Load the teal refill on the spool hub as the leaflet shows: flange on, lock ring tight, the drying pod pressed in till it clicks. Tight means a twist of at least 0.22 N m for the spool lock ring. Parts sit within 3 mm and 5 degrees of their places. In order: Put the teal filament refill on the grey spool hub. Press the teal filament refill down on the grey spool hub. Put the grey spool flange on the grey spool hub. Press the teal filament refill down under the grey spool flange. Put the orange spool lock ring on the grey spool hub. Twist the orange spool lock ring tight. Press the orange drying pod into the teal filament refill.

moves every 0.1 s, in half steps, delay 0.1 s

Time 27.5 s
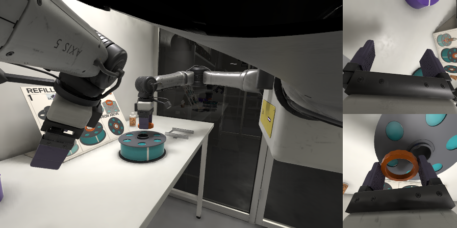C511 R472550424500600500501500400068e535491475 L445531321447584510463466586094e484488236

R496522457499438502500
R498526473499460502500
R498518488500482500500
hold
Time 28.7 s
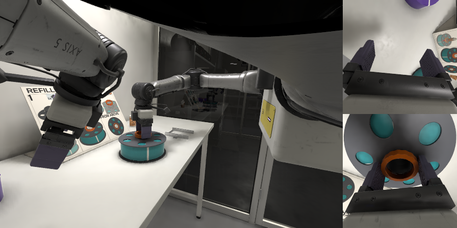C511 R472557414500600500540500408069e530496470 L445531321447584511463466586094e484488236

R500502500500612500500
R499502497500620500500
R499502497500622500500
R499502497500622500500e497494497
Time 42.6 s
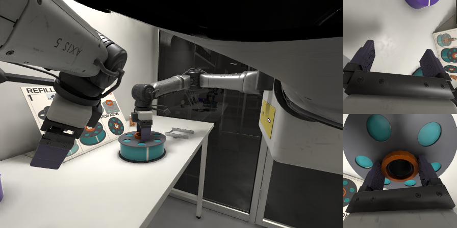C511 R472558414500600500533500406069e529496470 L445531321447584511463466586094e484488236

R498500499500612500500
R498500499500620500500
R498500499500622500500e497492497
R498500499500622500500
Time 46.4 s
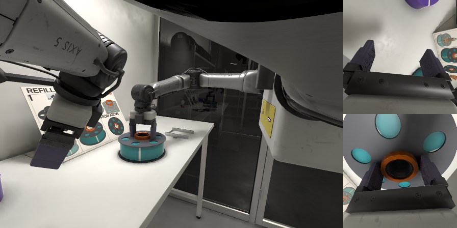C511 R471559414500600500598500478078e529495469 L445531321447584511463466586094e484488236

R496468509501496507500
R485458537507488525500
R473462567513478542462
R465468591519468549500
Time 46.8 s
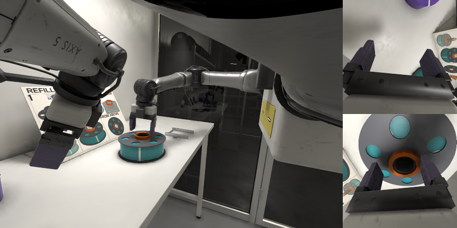C511 R469552419488599503598512484078e532492472 L445531321447584511463466586094e484488236

R461474605524464547500e560480548
R459480611530464538500
R461482611531464530500
R463486612532466517500
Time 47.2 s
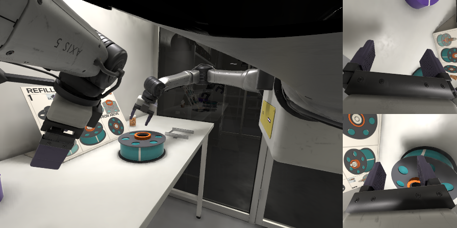C511 R461547441457589513590542515061e544488482 L445531321447584511463466586094e484488236

R466488614534468507500
R465488613534468501500e518486509
R467492612532470496500
R467494612531470489500
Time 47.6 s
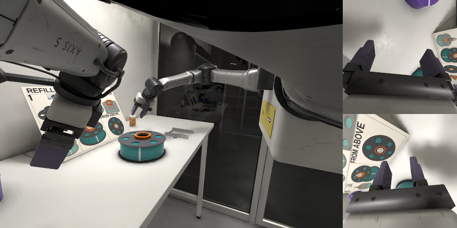C511 R453544465448583522580539545040e550487486 L445531321447584511463466586094e484488236

R469496613529470486500
R467496612528470485500
R468498610528470485500
R469502608528468485500
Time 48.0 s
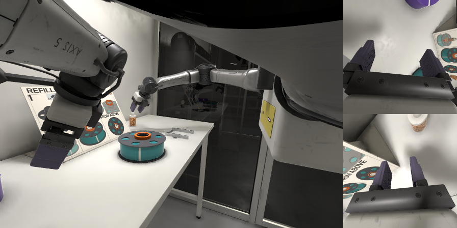C511 R447543489451583528571519568040e549487485 L445531321447584511463466586094e484488236

R468508604526470489500
R475514583520476493500
R483518553514484497500
R491512527
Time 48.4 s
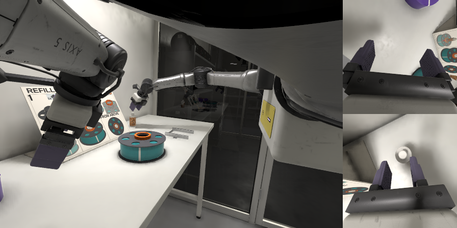C511 R441545508451581532556502583040e543492482 L445531321447584510463466586094e484488236

R497506507504498502500
R498502499502500501500
hold
hold
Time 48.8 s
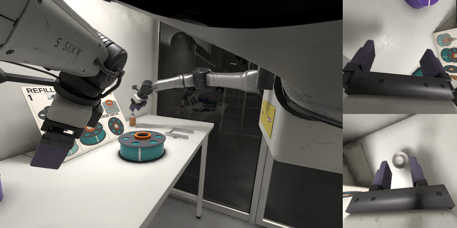C511 R440546510450580533555500584040e542494481 L445531321447584511463466586094e484488236

hold
hold
R487506505
R475516514
R472526515
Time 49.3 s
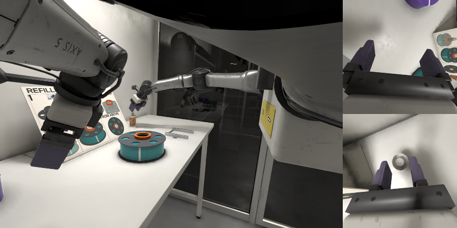C511 R438547511450580533555500584040e541494480 L445531321447584511463466586094e484488236

R478530512500500500460
R488528508
R495520502
R499510502
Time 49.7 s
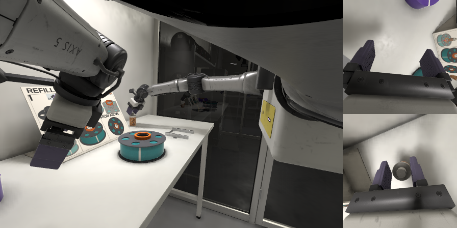C511 R435553513450580533555500584036e534500475 L445531321447584510463466586094e484488236

hold
hold
hold
R502486496
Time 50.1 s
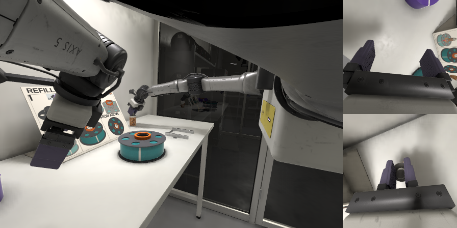C511 R434554514450580533555500584019e534501474 L445531321447584511463466586094e484488236

R501468492
R509446473500496500500
R517436449498492499500e535438531
R527442424499488497500
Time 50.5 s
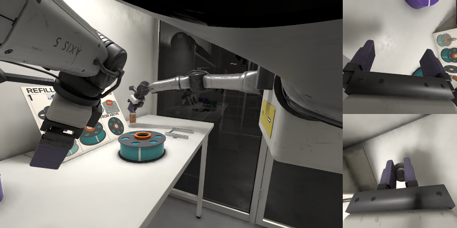C511 R436546509450580532553500585019e536497477 L445531321447584511463466586094e484488236

R529454408499486497500
R533466399499484497500
R533470397498484499500
R533476397498484499500
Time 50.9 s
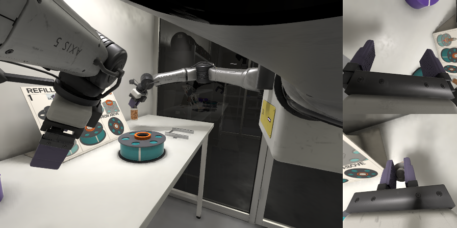C511 R442537490448581527544499590019e545485483 L445531321447584511463466586094e484488236

R532480394498484499500
R532484394499484497500
R533486393498484499500e507474499
R535488393500484500500
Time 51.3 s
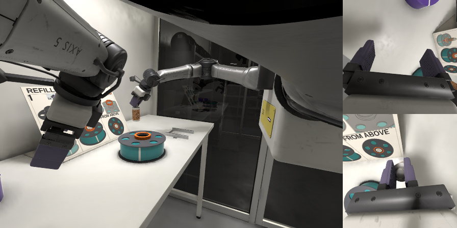C511 R449533469446581520534499594019e550480485 L445531321447584511463466586094e484488236

R533488393500484500500
R532490394500484500500
R533490393500482500500
R533492393500482500500e483484484
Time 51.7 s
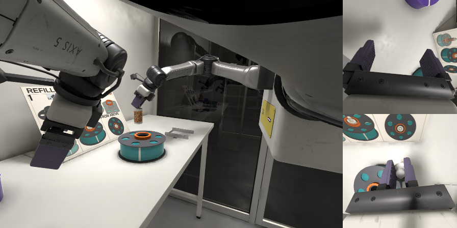C511 R456531447443581514523499597019e550476484 L445531321447584511463466586094e484488236

R535494393500484500500e478482480
R534498395499484502500e473484476
R532502401499486502500
R524508421500488500500
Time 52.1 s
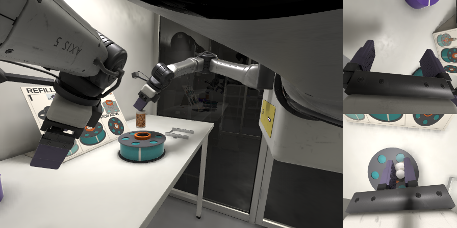C511 R464530424441580507511499599019e546472480 L445531321447584511463466586094e484488236

R516514446500492500500
R509512473
R504506491500498500500
hold
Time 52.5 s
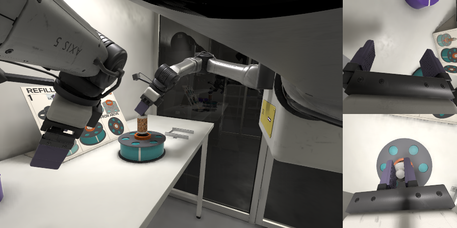C511 R467532414441580505507499600019e541473476 L445531321447584510463466586094e484488236

hold
R500508500
R503518499
R503524499
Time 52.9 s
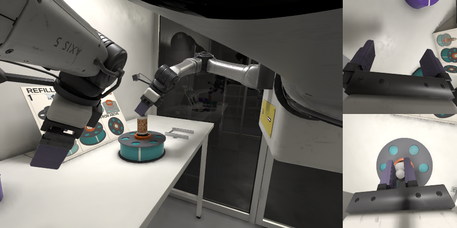C511 R467533414441580504506499600019e540473476 L445531321447584511463466586094e484488236

R500522500
R500512500
R499506502
hold
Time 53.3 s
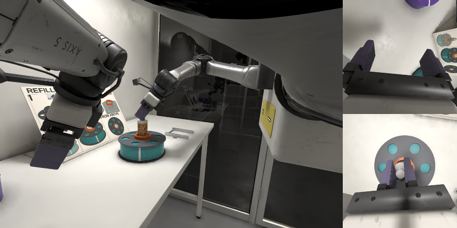C511 R467537414441580504506499600019e540476476 L445531321447584511463466586094e484488236

hold
R500516500e496504498
R500536500e491518496
R500550500e491528501
R499554502e491532501
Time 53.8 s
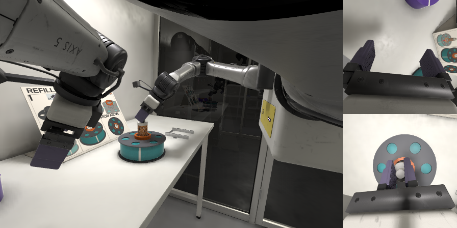C511 R467540414441580504506499600019e539478476 L445531321447584511463466586094e484488236

R499552502e490532498
R499546502e492530499
R500534500e493522497
R500524500
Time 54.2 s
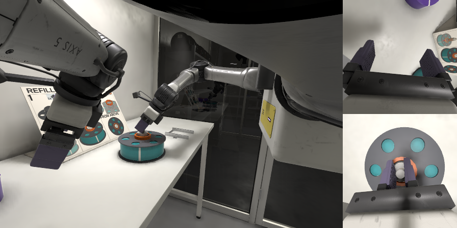C511 R467551414441580504506500600019e537485476 L445531321447584510463466586094e484488236

R500522500
R499526502
R499528502
R499526502
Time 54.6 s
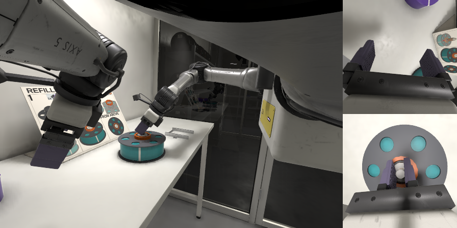C511 R467553414440580504506500600019e537486476 L445531321447584511463466586094e484488236

R499514502
R499502502
R499498502
R499494502
hold
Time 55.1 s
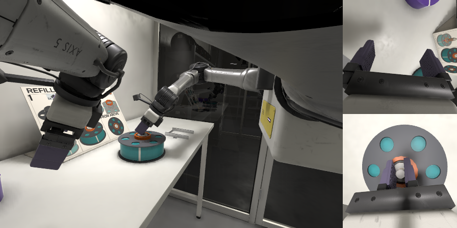C511 R467553414440580504506500600019e537486476 L445531321447584511463466586094e484488236

hold
R499496502500500500531
R499498502
hold
R500498500
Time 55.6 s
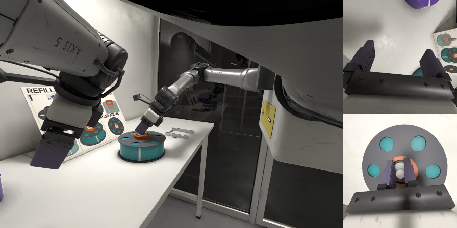C511 R467553414440580504506500600022e537486476 L445531321447584511463466586094e484488236

R505480498501500498500
R512454498501500498540e510462502
R529426499501500498540e523442507
R544412498499500497536e536434513
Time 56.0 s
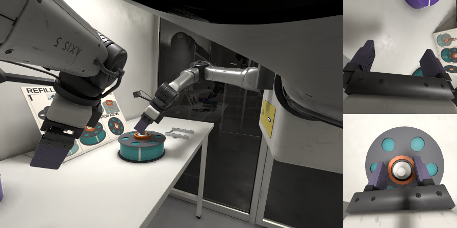C511 R468548414441580504506499600058e538483476 L445531321447584511463466586094e484488236

R558406496500500496500
R562412495500500496500
R556430495500500496500
R542450498500500496500
